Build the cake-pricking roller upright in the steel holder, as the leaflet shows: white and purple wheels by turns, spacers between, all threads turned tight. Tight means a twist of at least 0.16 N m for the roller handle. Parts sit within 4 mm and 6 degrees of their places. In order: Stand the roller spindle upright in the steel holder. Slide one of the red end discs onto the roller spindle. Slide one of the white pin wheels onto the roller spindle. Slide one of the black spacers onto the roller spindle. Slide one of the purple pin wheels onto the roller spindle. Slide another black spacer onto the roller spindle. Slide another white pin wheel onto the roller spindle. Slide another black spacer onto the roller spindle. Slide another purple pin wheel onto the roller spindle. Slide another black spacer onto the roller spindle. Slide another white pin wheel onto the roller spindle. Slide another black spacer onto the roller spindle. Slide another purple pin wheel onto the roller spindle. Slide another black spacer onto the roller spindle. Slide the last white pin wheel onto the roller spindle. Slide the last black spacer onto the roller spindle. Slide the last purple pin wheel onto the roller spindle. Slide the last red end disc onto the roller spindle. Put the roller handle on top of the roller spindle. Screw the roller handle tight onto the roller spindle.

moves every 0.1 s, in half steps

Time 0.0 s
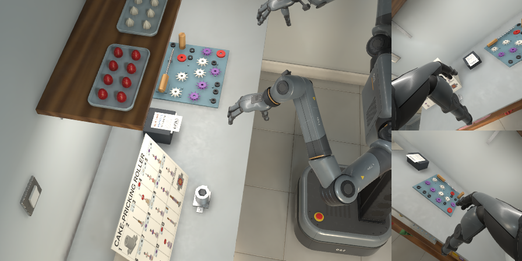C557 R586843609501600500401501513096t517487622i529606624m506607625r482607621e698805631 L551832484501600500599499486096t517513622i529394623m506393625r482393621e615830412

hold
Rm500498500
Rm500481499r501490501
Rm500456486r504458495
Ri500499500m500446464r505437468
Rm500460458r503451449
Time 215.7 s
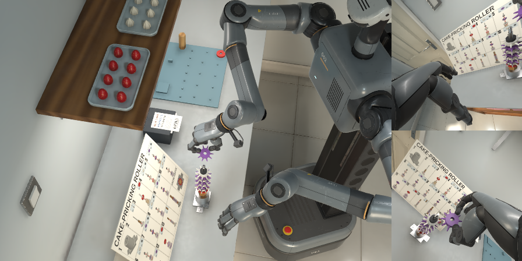C557 R513841454500600500400500503014t517525608i526566610m506544565r487542558e538777544 L540849397500600500596500527096t517513622i529394623m506393625r482393621e649788374

hold
hold
hold
R500500520
R499502544502502501500e499492534
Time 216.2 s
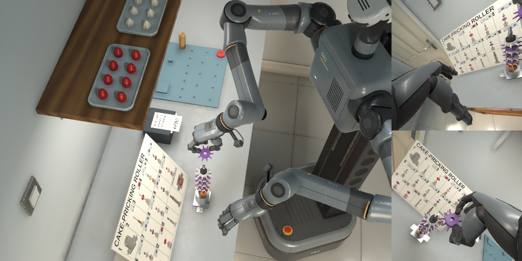C557 R513841455500600499400500504014t517525608i526566610m506544565r487542558e538777546 L540849397500600500596500527096t517513622i529394623m506393625r482393621e649788374

R497514570502510501500e499494554
R496526589500516500500e501502566
R493536600498520499500e505508571
R492538601500522500500
R493540600501524498500
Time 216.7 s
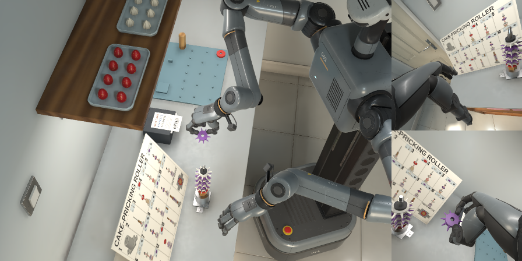C557 R512848479499600499402500518014t517525608i526566610m506544565r487542558e539778564 L540849397500600500596500527096t517513622i529394623m506393625r482393621e649788374

R492542601501524498500
R492540601502524501500e519508569
R492540601502524501500e522506561
R492540601500524500500e526508562
R492540601501524498500e527506560
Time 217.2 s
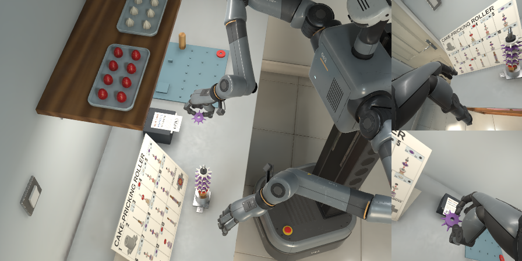C557 R509859506499600499408500540014t517525608i526566610m506544565r487542558e545781582 L540849397500600500596500527096t517513622i529394623m506393625r482393621e650788374

R495538601501522498500
R496540602500522500500
R502542601502524501500
R506540602502524501500
R512538601500522500500e541496545
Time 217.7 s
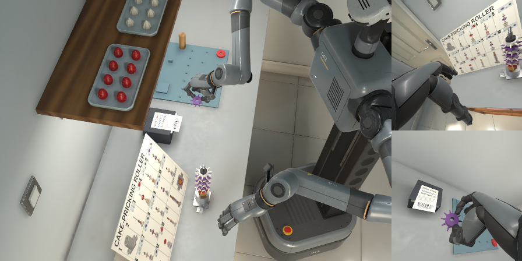C557 R509870534500600500419500559014t517525608i526566610m506544565r487542558e554783598 L540849397500600500596500527096t517513622i529394623m506393625r482393621e649788374

R515536601500522500500
R523534600500522500500
R529536602500522500500
R533536600500520500500
R538534596501518498500
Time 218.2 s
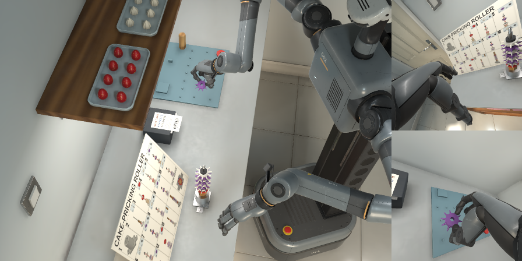C557 R516880561499600499432500574014t517525608i526566610m506544565r487542558e567781610 L540849397500600500596500527096t517513622i529394623m506393625r482393621e650788374

R541532595501520498500
R542530594502520501500
R544532595502518501500
R543532592500518500500
R542532591500518500500
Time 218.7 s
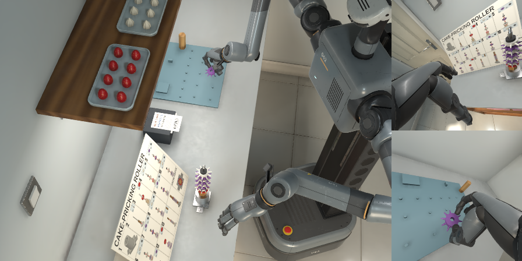C557 R527889587500600500447500585014t517525608i526566610m506544565r487542558e581778617 L540849397500600500596500527096t517513622i529394623m506393625r482393621e650788374

R539534584500516500500
R527544558500512500500
R514552531500506500500
R505550514500502500500e472522491
R500540503
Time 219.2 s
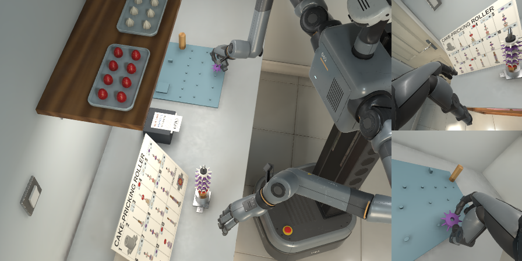C557 R534901601500600500455500589014t517525608i526566610m506544565r487542558e581780618 L540849397500600500596500527096t517513622i529394623m506393625r482393621e649788374

R497530498
R503524500t500501499i500496498
Rt500501500i500499500
R500502500t500499500i500501500
Rt500498500i500502500
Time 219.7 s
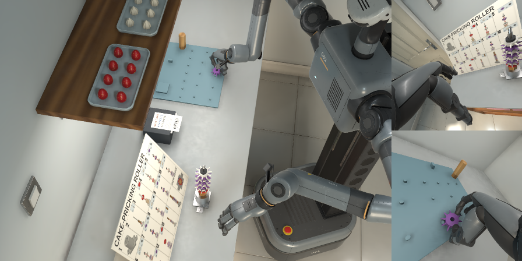C557 R534906600500600500454500589014t517525608i526566610m506544565r487542558e578783617 L540849397500600500596500527096t517513622i529394623m506393625r482393621e650788374

Rt500497500i500503500
Rt500493501i501508500m500499504r500499504
Rt501495500m500500506r500498506
Rm500500506r500498506
Rt500499499i500501499m500500505r500499504
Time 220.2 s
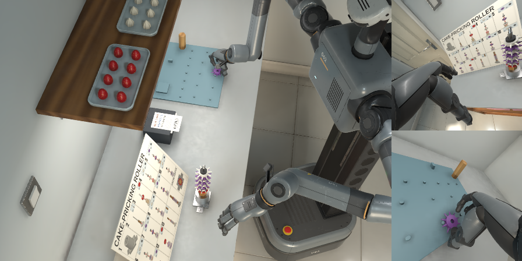C557 R534906600500600500454500589024t517518608i526574610m506544571r487540564e578783617 L540849397500600500596500527096t517513622i529394623m506393625r482393621e649788374

Rm500500504
hold
Rr500500501
hold
hold
R500486500
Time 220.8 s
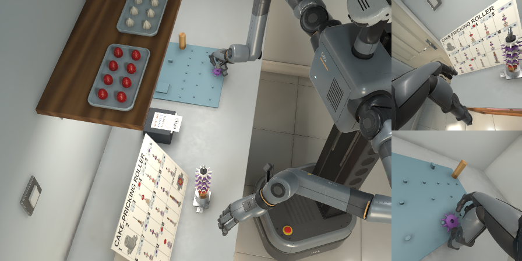C557 R534905600500600500454500589025t517518607i526574609m506544575r487540567e578783617 L540849397500600500596500527096t517513622i529394623m506393625r482393621e649788374

R500470500
R501464498
R501468498
R500480500
hold
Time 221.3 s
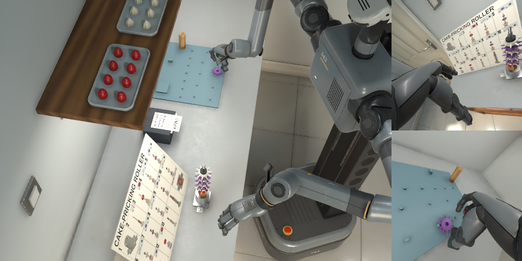C557 R534898600500600500454500589025t517518607i526574609m506544575r487540567e582779618 L540849397500600500596500527096t517513622i529394623m506393625r482393621e649788374

hold
hold
R500502500500494500500
R500502500500486500500
R499504502500478500500
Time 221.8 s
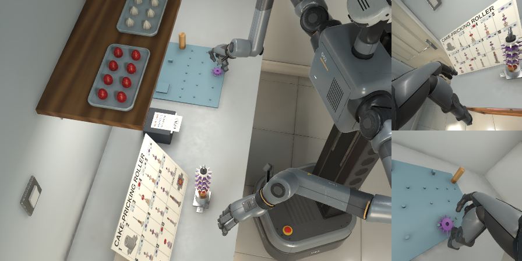C557 R534898600500600500448500586025t517518607i526574609m506544575r487540567e583779619 L540849397500600500596500527096t517513622i529394623m506393625r482393621e649788374

R497504500500470500500
R496506499500466500500
R496506499500464500500
R497506500500464500500
R497506500499466502500
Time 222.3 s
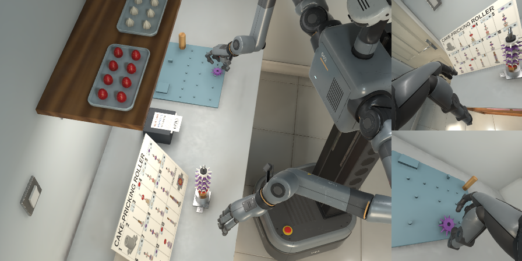C557 R533900600500600500424500565025t517518607i526574609m506544575r487540567e586777620 L540849397500600500596500527096t517513622i529394623m506393625r482393621e649788374

R497506500499466502500
R497506500500468500500
R498506499500476500500
R498504499500484500500
hold
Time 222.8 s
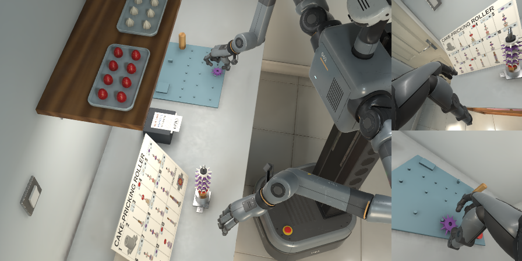C557 R532902600500600500411500546025t517518607i526574609m506544575r487540567e588777620 L540849397500600500596500527096t517513622i529394623m506393625r482393621e649788374

hold
hold
R502504501500504500500
R502508501500510500500
R504512501500518500500
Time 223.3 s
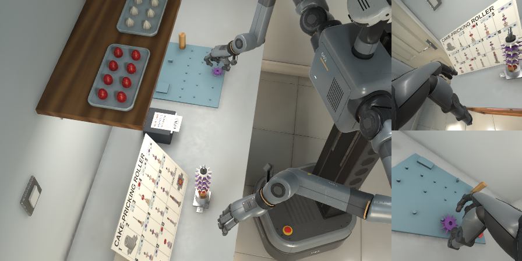C557 R533903600500600500413500550025t517518607i526574609m506544575r487540567e587778620 L540849397500600500596500527096t517513622i529394623m506393625r482393621e649788374

R504516501500522500500
R503516500500520500500
R503516500500516500500
R502518501500512500500
R500520500t500503500i500497500
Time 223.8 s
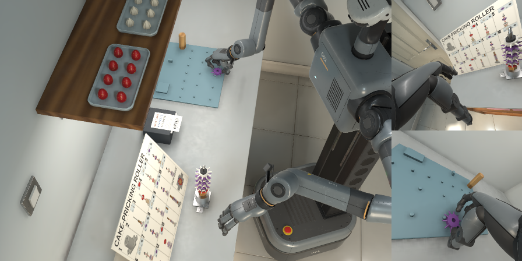C557 R533908601500600500422500563025t517518607i526574609m506544575r487540567e583782619 L540849397500600500596500527096t517513622i529394623m506393625r482393621e649788374

R500514500t500505500i499495500
R500506500
Ri499495500
Rt500502500i499495500
R500502500500500500500t500502500
Rt500503501i500501501
